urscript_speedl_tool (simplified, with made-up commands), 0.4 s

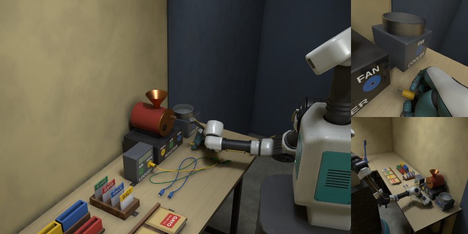R 86 965 1503, -46 88 8, 18 0 98, 12, tips 18 28 106, 17 66 108, 6 43 74, -10 40 65, -22 39 59. Base. Camera 1782, 0 47 88, 100 0 0

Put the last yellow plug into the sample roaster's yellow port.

speedl(in_tool([0.002, 0.000, -0.005, 0.00, 0.00, 0.00]), a=5)
rq_move(245)
set_thumb([0.000, 0.011, 0.000])
set_index([0.003, -0.019, 0.000])
set_middle([0.000, 0.000, 0.000])
set_ring([0.000, 0.000, 0.000])
set_little([0.000, 0.000, 0.000])
set_base([0.000, 0.000, 0.000])
